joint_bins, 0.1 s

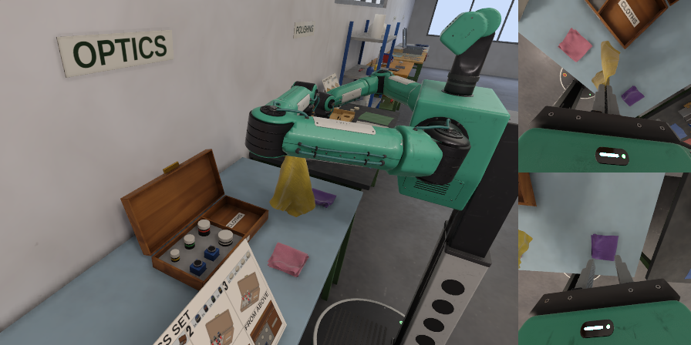R joints 89 55 -98 120 -96 82 -130, 493 -244 267, 1 0 -100, 26 -97 0, 38. L joints 96 31 -90 116 -84 90 -60, 479 69 367, 0 -1 -100, 58 -82 0, 2. Torso joints 776. Base. Camera 155 1039 829, 38 -79 -48, -88 -46 6

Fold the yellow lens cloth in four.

128 128 128 128 128 128 128 88 128 128 128 128 128 128 128 4 128 128 128 128
